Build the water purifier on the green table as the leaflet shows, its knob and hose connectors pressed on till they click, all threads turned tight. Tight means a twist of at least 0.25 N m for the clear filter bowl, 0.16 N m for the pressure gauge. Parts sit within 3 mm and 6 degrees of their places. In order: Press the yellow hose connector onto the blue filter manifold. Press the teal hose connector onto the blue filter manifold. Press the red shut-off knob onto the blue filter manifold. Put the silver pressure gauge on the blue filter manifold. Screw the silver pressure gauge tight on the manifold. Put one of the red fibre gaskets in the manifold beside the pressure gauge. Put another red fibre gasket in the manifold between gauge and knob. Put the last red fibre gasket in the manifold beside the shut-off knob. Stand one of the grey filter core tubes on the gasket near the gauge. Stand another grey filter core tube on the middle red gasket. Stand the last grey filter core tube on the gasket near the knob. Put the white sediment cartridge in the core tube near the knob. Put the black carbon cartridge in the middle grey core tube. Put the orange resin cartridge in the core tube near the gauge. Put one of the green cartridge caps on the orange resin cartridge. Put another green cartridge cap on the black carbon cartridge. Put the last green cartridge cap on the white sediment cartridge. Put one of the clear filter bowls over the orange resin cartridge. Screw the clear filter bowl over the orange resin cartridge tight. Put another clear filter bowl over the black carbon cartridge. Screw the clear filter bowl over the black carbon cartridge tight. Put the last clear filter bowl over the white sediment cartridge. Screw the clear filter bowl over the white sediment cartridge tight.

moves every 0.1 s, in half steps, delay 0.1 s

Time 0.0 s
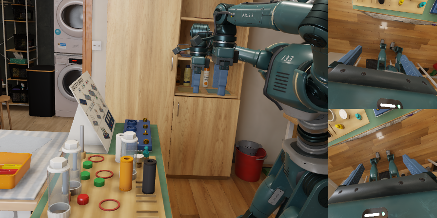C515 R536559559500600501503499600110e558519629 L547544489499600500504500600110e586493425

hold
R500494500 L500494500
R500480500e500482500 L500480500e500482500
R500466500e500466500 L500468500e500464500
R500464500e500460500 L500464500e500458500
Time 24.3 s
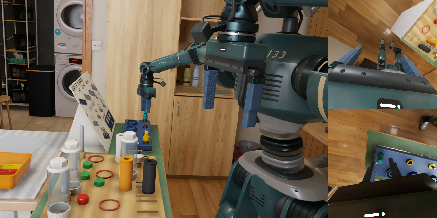C515 R486604637501600500553499415035e544524598 L533536390500600499457500590110e597485351

R482466392500464500500e544484506
R480480377499458499500e532494503
R477488372499454499500
R476490370499452499503
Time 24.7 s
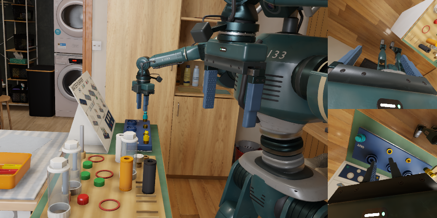C515 R482598612501600500576499435035e551521598 L533536390500600499457500590110e597485351

R479490370499450499500
R480490369500446500500e479500498
R480490372501444499500e470504497
R479488376503444497503e458508495
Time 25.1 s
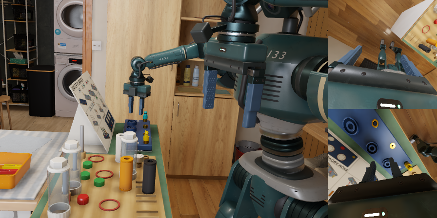C515 R477596585501600502595499469038e547521598 L533537390500600499457500590110e597485351

R477488377504444499500
R480490377504444499500
R481490382506446500500
R480490383506446500504
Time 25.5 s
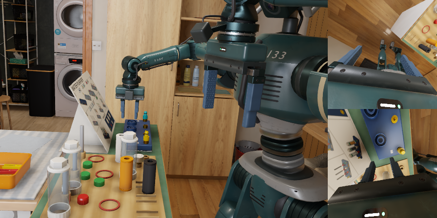C515 R473593559500600507600499510041e534522595 L533536390500600499457501590110e597485351

R477490383507444502500
R477490383507444502500
R477488380508444503500
R478488379507444505500
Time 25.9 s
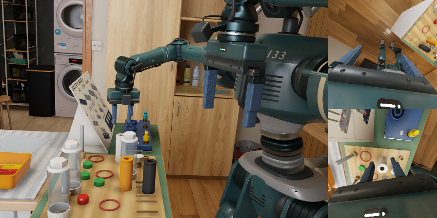C515 R468591534495599512587499550045e515526587 L533536390500600499457501590110e597485351

R477488377505446506500e411506435
R476488376504446504500
R474488374504446504500
R476490373503446506500
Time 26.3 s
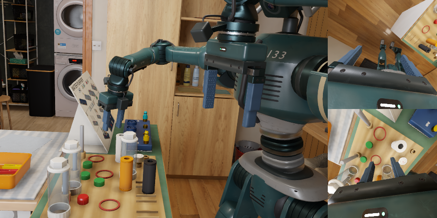C515 R463589508487598512560499580045e497527571 L533536390500600499457501590110e597485351

R476488370501448504500
R477486369500448503500
R477488369500450503500
R477490369499454501500
